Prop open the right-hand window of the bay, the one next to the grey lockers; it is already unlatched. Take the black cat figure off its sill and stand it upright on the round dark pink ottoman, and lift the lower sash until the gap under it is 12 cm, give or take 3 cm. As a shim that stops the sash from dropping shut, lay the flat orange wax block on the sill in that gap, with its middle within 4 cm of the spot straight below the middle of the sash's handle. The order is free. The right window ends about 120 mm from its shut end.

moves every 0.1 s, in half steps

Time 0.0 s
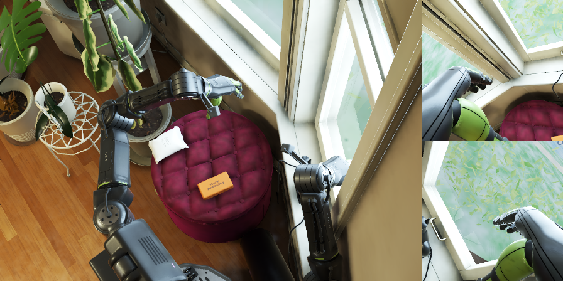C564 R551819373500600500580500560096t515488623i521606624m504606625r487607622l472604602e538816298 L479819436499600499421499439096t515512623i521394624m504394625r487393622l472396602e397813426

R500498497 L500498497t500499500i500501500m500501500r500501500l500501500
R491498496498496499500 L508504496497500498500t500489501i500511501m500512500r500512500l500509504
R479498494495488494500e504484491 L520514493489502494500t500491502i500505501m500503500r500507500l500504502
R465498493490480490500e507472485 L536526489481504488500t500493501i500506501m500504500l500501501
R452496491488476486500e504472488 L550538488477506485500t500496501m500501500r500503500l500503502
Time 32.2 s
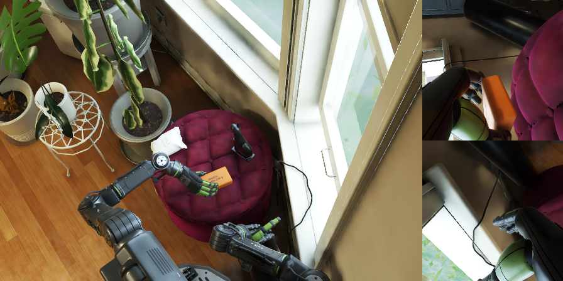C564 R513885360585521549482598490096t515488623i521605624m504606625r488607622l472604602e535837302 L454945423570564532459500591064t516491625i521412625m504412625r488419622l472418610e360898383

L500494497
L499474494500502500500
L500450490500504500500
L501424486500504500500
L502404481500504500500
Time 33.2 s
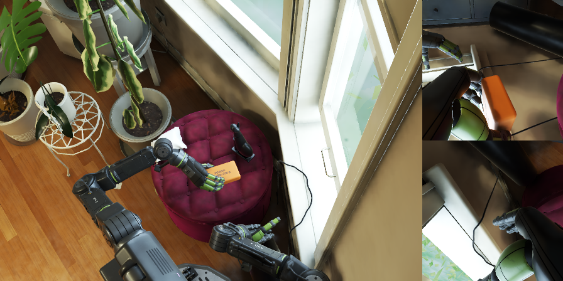C564 R513885360585521549482598490096t515488623i521605624m504606625r488607622l472604602e535837302 L466908415572565525467499594064t516491625i521412625m504412625r488419622l472418610e358885396

L593460478501506498500
L601478479500506497500
L606490480500506497500
L607498481501506498500
L607500481501504498500
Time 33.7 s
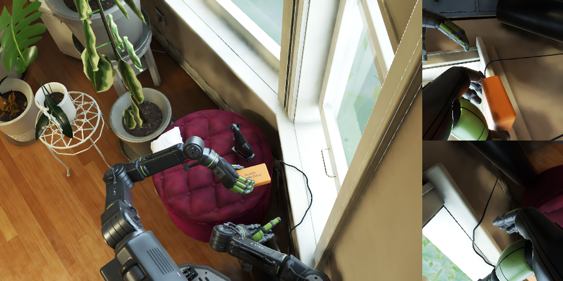C564 R513885360585521549482598489096t515488623i521605624m504606625r488607622l472604602e535837302 L494905410573564522472499596064t514491625i521413625m504412625r488419622l472418610e382889407

L605500484500504500500
L601500486498504499500
L594500492
L590502494501502498500
L589502495
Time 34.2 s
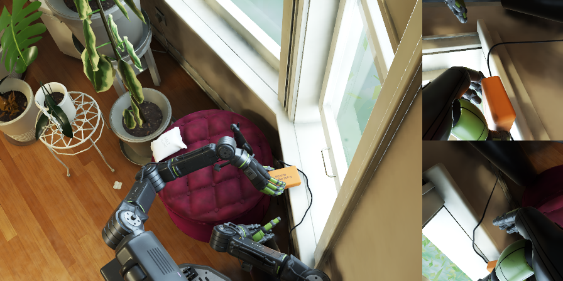C564 R513885360585521549482598489096t515488623i521605624m504606625r488607622l472604602e535837302 L517906408574565519474500597064t514491624i521413625m504412625r488419622l472418610e409892407

L591502496
L590502498
L588502497
L577502498t502467494
L568502499
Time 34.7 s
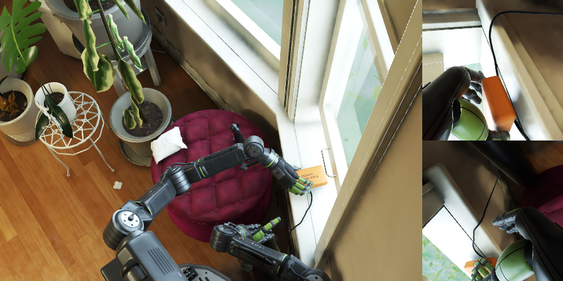C564 R513885360585521549482598489096t515488623i521605624m504606625r488607622l472604602e535837303 L542908409574565519475500597064t514491625i521413625m504412625r488419622l472418610e432888404

L556502500
L548502499
L543502500
L540504500
L527510501
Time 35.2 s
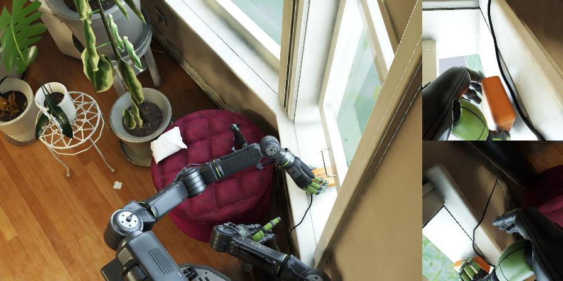C564 R513885360585521549482598490096t515488623i521605624m504606625r488607622l472604602e535837303 L555910409574565519475500597064t515491625i521413625m504412625r488419622l472418610e446883399

L516512499
L506514499
L501512498
L498512499
hold
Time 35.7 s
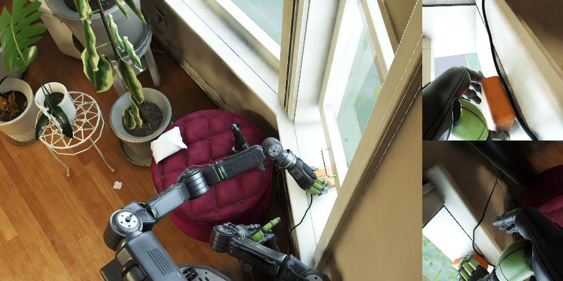C564 R513885360585521549482598490096t515488623i521605624m504606625r488607622l472604602e535837303 L556912409575564519475500597064t514491624i521413625m504412625r487419622l472418610e448882398

hold
Lt501483499i500510500m500507500
Lt501500500i500501500m500501500
Lt500502500i500498500m500498500r500498500l500498500
Lt500504500i500496500m500496500r500495500l500496500
Lt500511500i500490500m500490500r501487501l500491499
Lt501518498i500482498m500482499r501478501l500485495
Lt501513499i501484498m500488500r502479499
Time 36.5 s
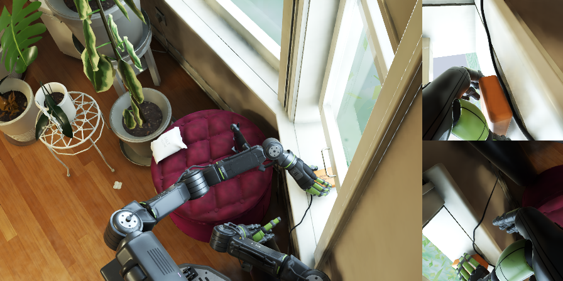C564 R513885360585521549482598489096t515488623i521605624m504606625r488607622l472604602e535837302 L556913409574564519475501597089t514504624i520399625m504401626r487406623l472408608e448882397

Lm500496500r500488498l500490495
Lr500498499l500495498
Lt501499500i501502500l500498499
L487498500i501502500
L471488498i501502500l500499500
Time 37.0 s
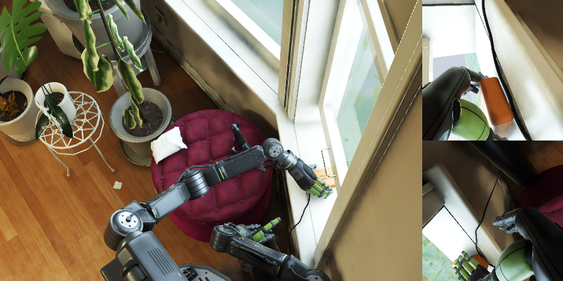C564 R513885360585521549482598490096t515488623i521605624m504606625r488607622l472604602e535837302 L556913409574565519475500597096t515509624i521394624m504396625r488396621l472398604e448882398

L458478498i501500500l500499500
L452472496
L448470496
L448470496i500499500
L440466500i499500500
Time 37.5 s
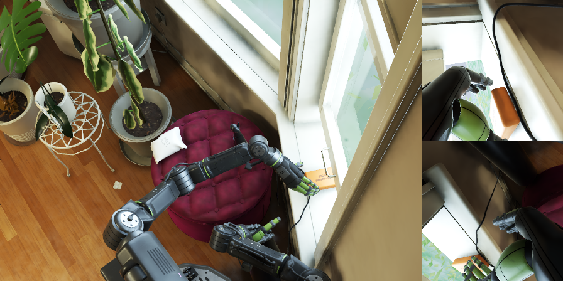C564 R513885360585521549482598490096t515488623i521605624m504606625r488607622l472604602e535837303 L543906409574564520474500597096t515510623i521397625m504396625r488396621l472398603e435887403

L424462505
L413456509i500501500
L407456510
L410456509
L413458509i500499500
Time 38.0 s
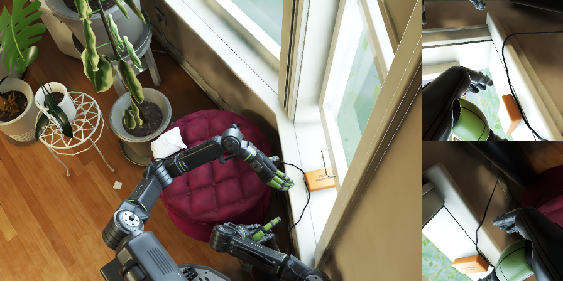C564 R513885360585521549482598489096t515488623i521605624m504606625r488607622l472604602e535837302 L520895411574564520474500597096t516510623i521397625m504396625r488396621l472398603e415888410

L426462509
L446472504
L469484501
L487494500
hold
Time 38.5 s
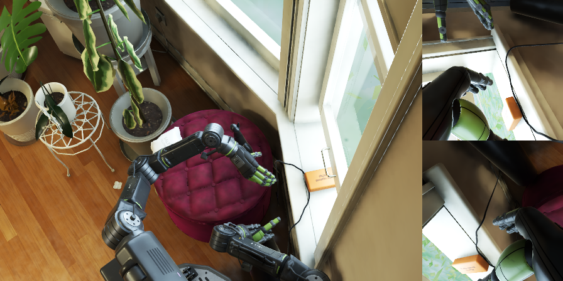C564 R513885360585521549482598489096t515488623i521605624m504606625r488607622l472604602e535837302 L508889413574564520474500597096t516510623i521397625m504396625r488396621l472398603e404886412

L501496498
L500496497
hold
hold
hold
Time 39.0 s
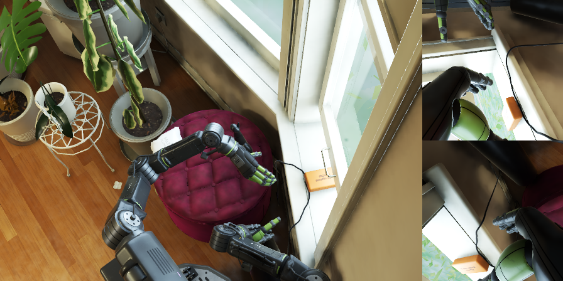C564 R513885360585521549482598489096t515488623i521605624m504606625r488607622l472604602e535837302 L508889413574564520474500597096t516510623i521397625m504396625r488396621l472398603e404886412

hold
hold
hold
hold
hold
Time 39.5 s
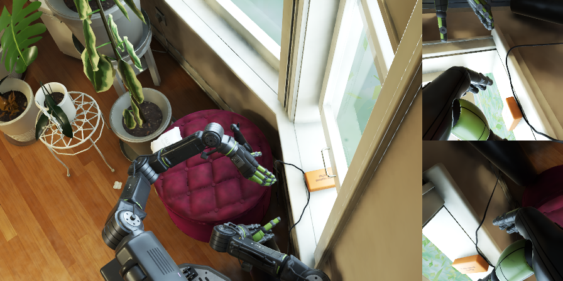C564 R513885360585521549482598489096t515488623i521605624m504606625r488607622l472604602e535837302 L508889413574564520474500597096t516510623i521397625m504396625r488396621l472398603e404886412

done
